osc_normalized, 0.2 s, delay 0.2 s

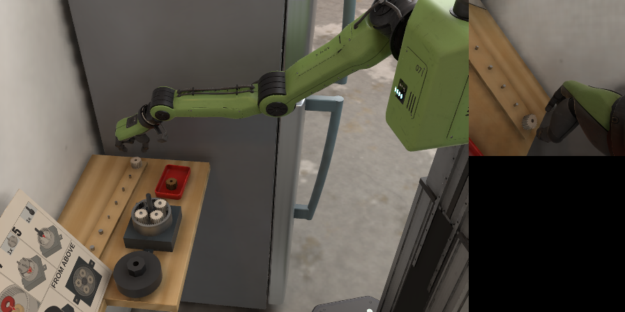R 654 -440 78, -3 -33 -94, 98 -18 3, 23, tips 15 20 124, 15 73 125, 7 44 74, -10 40 66. Camera 570 655 951, -14 -75 -65, -98 19 -1

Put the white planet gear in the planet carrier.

[0.002, -0.005, -0.007, 0.000, 0.000, 0.000, 0.52, 0.000, 0.000, 0.000, 0.000, 0.000, 0.000, 0.000, 0.000, 0.000, 0.000, 0.000, 0.000]
